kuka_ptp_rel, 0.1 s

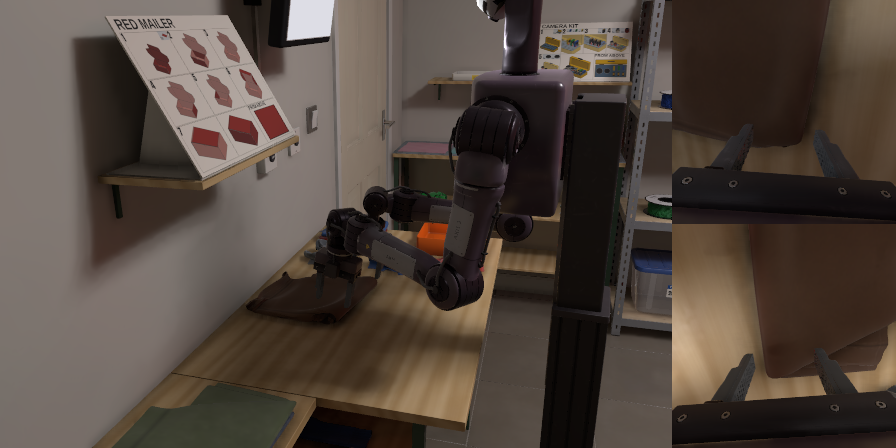R joints -4 3 -12 104 -4 -91 -73, 455 -155 842, 16 0 -99, 99 -2 16, 67. L joints 6 1 -28 95 -7 -91 -55, 466 41 842, 16 -1 -99, -99 2 -16, 68. Torso joints 806. Base. Camera -115 1338 1512, 38 -87 -32, -92 -39 -2

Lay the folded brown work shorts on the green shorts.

R: PTP_REL {A1 0.26, A2 0.25, A3 -0.32, A4 -1.28, A5 0.06, A6 0.87, A7 0.30}
R: GRIP(64.0)
L: PTP_REL {A1 0.29, A2 -0.10, A3 -0.05, A4 -1.44, A5 -0.03, A6 0.82, A7 0.05}
L: GRIP(65.4)
